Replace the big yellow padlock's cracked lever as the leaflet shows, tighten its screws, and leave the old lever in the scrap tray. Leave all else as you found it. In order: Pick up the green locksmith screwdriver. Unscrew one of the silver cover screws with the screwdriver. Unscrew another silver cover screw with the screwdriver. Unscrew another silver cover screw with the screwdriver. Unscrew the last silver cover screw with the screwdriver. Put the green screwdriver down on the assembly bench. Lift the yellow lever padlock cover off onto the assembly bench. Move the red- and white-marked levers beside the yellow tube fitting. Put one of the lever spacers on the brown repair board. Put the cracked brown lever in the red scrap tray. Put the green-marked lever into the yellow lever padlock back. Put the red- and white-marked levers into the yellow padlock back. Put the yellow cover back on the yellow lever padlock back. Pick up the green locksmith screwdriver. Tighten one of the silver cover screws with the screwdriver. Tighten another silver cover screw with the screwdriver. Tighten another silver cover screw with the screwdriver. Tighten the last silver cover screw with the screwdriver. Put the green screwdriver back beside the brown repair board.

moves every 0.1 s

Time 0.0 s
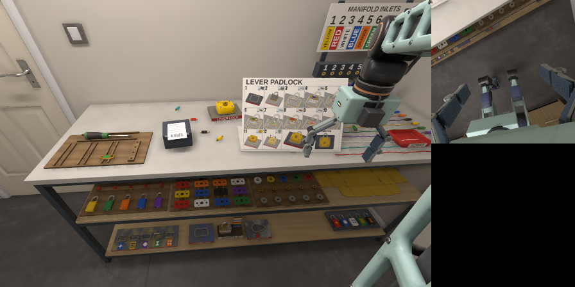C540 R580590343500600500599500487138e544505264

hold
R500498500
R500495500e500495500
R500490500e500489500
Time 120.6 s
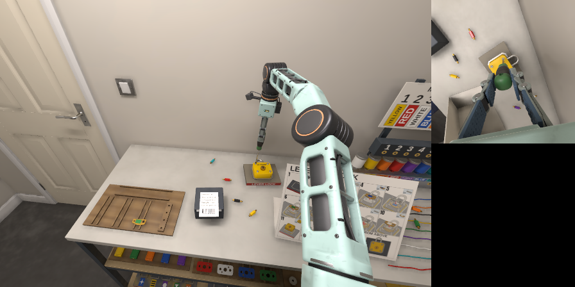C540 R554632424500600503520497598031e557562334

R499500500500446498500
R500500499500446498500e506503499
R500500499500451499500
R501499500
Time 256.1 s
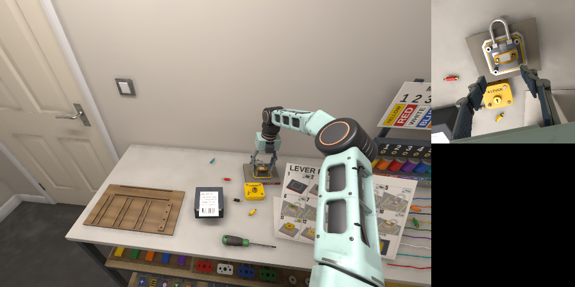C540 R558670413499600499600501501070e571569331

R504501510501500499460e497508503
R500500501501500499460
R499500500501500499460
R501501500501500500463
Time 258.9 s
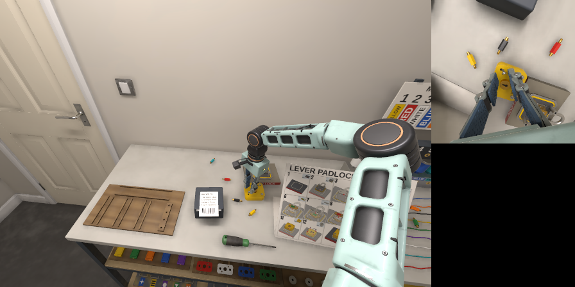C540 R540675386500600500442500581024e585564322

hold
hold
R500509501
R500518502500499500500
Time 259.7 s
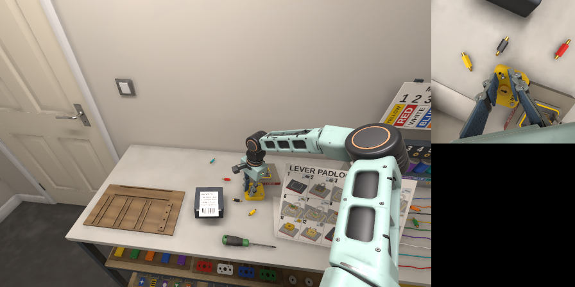C540 R540682387500600500441500580024e584568325

hold
R500501500500500500490
R500501500500500500490
R500501500500500500490
R500501500500500500492
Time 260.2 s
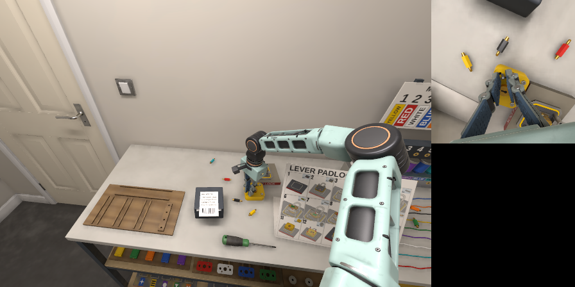C540 R540682387500600500441500580012e584568325

hold
hold
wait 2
R500496500
R500491500
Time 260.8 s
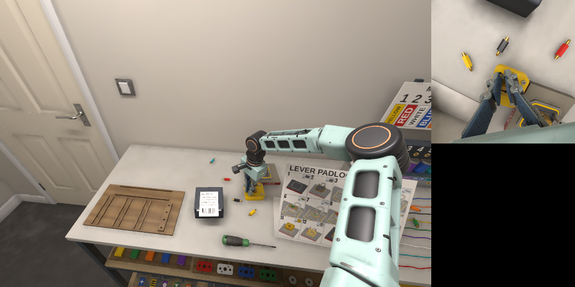C540 R540681387500600500440500580010e584568325

R500488500
R500489500e502496497
R500493500e503500498
Re501500499
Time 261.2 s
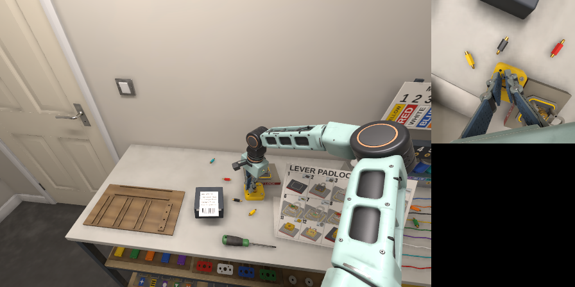C540 R540677387500600500441500580010e585566324

hold
hold
R497500496500508500500
R494500492500516500500
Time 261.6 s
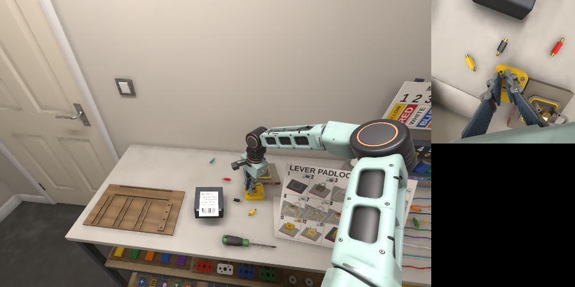C540 R539677386500600500445500583010e584565323

R492499489500519500500
R492499489500520500500
R492500489500520500500e496492499
R492500490500519500500e497494499
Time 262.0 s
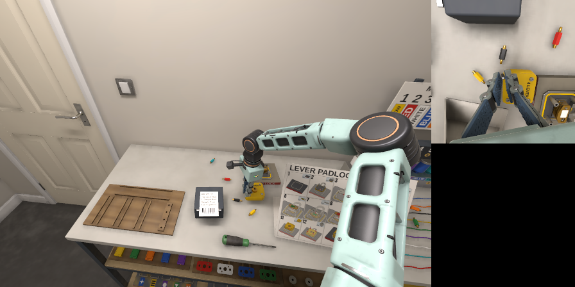C540 R536677381500600500475500597010e582560323

R493500491499519500500
R493500490499519500500
R494501491500519500500
R495501491500519500500
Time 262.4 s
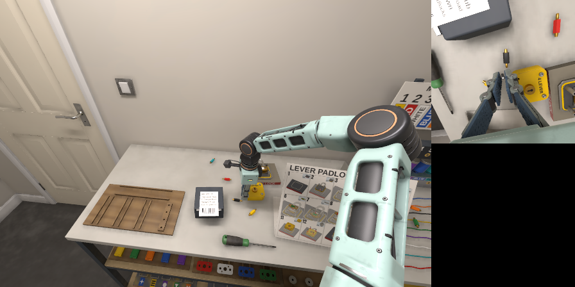C540 R533677377501600500504500600010e580557323

R495502492500520500500
R495503492499519500500
R496503494500519500500e496496500
R497503493500519500500
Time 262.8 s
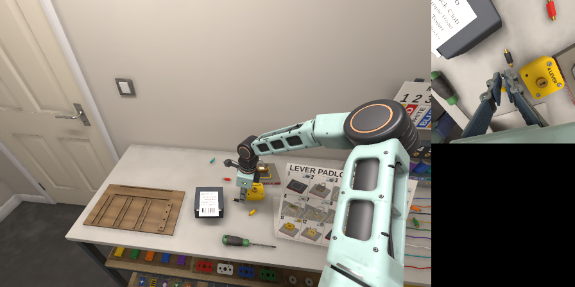C540 R531678374500600500533500594010e577554323

R497503493500519500500
R497503494500519500500
R497504494500519500500
R498505494500519500500
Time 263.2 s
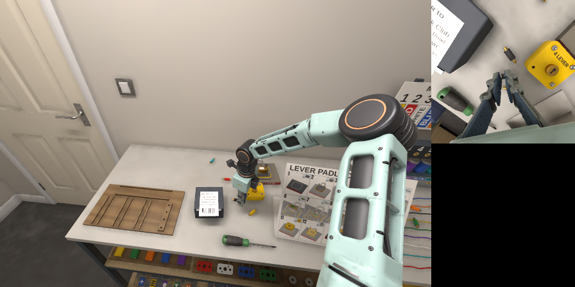C540 R530680371500600500559500581010e574551323

R497504495500519500500
R498504495500519500500e496498501
R498504494500520500500
R498505494499519500500
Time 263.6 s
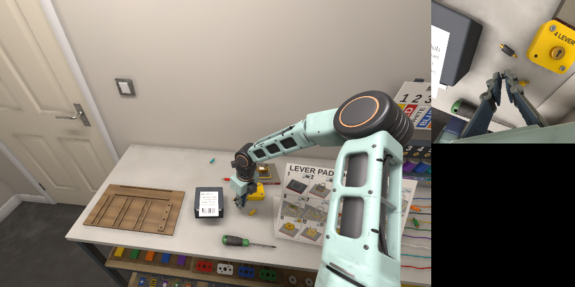C540 R529682369500600500578500563010e571550323

R497505495500519500500
R498506495500519500500
R499508495500519500500
R499512496500518500500
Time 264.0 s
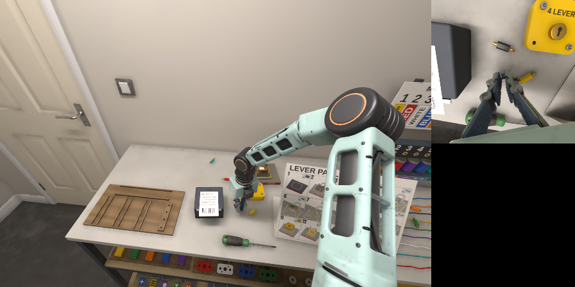C540 R528685367500600500594500535010e567549324

R499513498500511500500
R500512500500505500500
R500507500
hold
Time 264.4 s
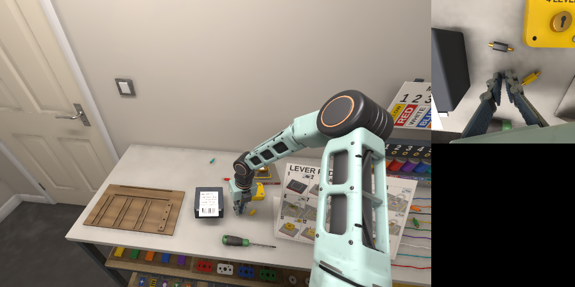C540 R527689366500600500596500527010e564551326

R500500500500500500500
hold
R500501500500500500514
hold
hold
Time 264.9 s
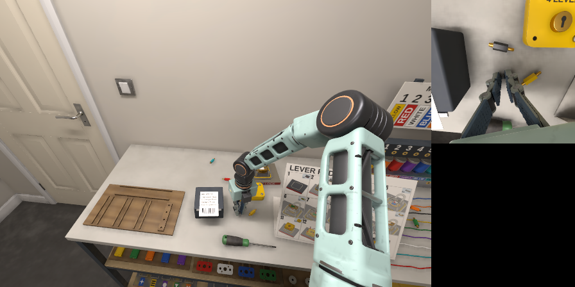C540 R528689366500600500596500527016e564551326

hold
hold
hold
R501494500
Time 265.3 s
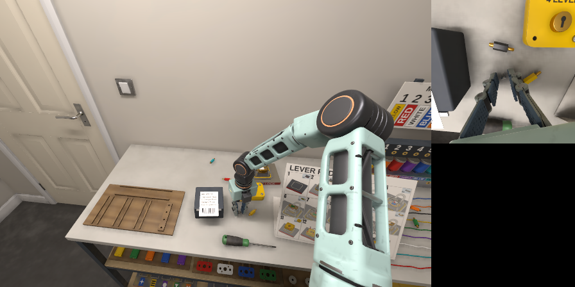C540 R527689366500600500596500527024e564551326

R501486500
R500482500e506491492
R499484500
R500491500
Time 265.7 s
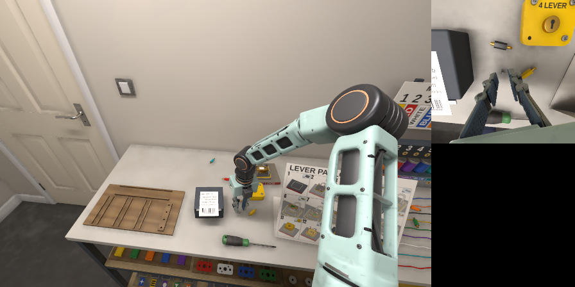C540 R528682366500600500596500527024e566547323

hold
hold
hold
R500500500e495496500
Re484491500
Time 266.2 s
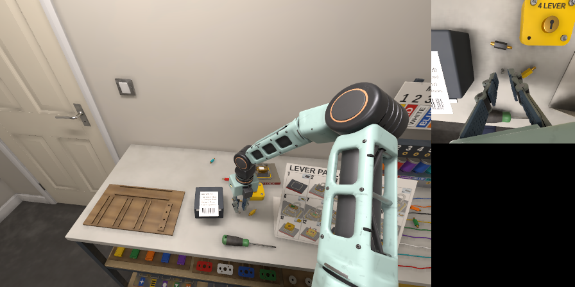C540 R528682366500600500596500527024e565546323

Re476487499
Re475488499
Re475489499
R501500500504500501500e479488496
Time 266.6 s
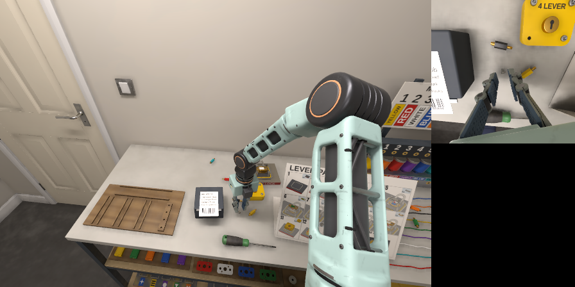C540 R528682366500600501596500527024e555541322

R501501500511500503500e482484491
R501502499516500505500
R500502497518500506500
R499502496518500506500
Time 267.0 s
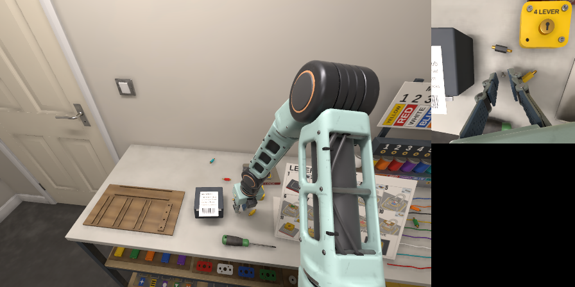C540 R528683365492597524596501527024e544534319

R499501498518500506500e439499497
R500500500519500505500
R503500501519500504500
R502501500519500504500
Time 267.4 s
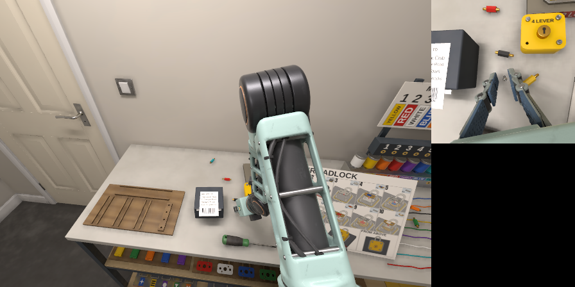C540 R528683365485588546596501528024e523536319

R501502499519500505500
R501502499519500505500
R501502499519500505500
R501501498515499504500
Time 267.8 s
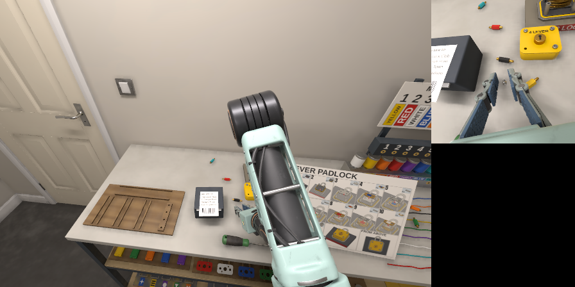C540 R529684364479568570596500529024e519551329

R500501499508499502500
hold
hold
hold
hold
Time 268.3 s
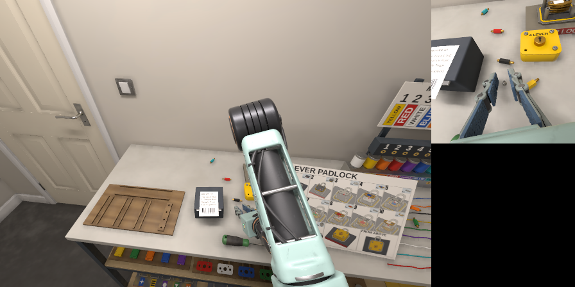C540 R528684364478564573596500529024e520556331

R498507499
R497513499
R498513500
R500509500
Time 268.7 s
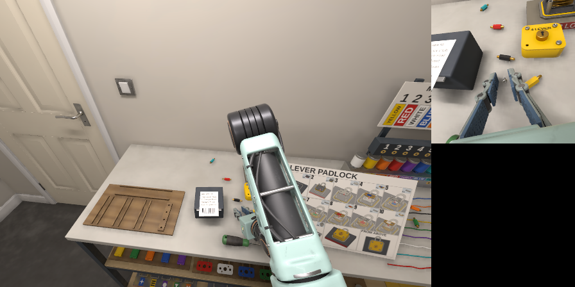C540 R528688364478564573596500529024e520561333

R500505499
hold
hold
R500502499499500500485
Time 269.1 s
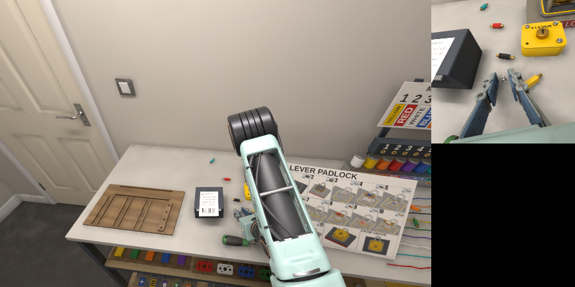C540 R528689364478564574596500529024e520562334

hold
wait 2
R500501500
hold
hold
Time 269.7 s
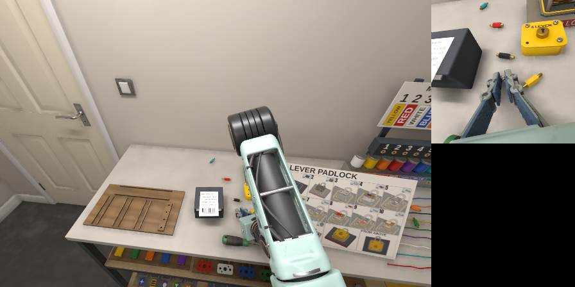C540 R528689364478564573596500529010e520562334

R500491500498500499500
R500482500495500498500
R499481501490500497500
R499487502485500496500
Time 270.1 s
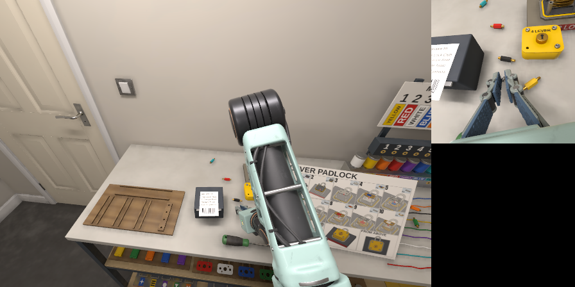C540 R528683364480573566596500529010e520550328

R499490502482500495500
R499492501482500495500
R499493500482500495500
R500495500482500495500
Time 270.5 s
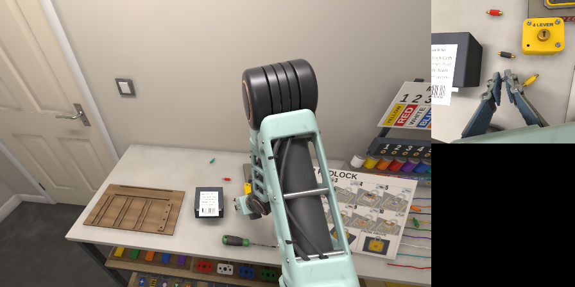C540 R527680364486589544596501529010e523533317

R500495500483500494500
R501495500484500494500
R502494501484500494500e565500501
R503493502483500495500e564510505
